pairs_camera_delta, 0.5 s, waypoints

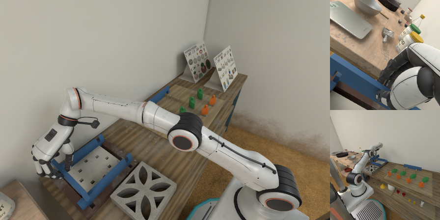R -399 236 621, -7 84 54, -56 42 -71, 8, tips 21 51 176, 33 81 178, 10 81 177, -14 60 80, -31 60 72. Base. Camera 736, 1 -78 -63

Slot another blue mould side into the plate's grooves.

position x=-4 y=+8 z=+1 rotation rx=-0.5 ry=-0.1 rz=+0.7 grip=-8 thumb thumb_x=+5 thumb_y=+39 thumb_z=-18 index index_x=-3 index_y=-20 index_z=-8 middle middle_x=-3 middle_y=-18 middle_z=-9 ring ring_x=+0 ring_y=+0 ring_z=+0 little little_x=+1 little_y=+0 little_z=+0 | base forward=+0 left=+0 turn_left=+0.0
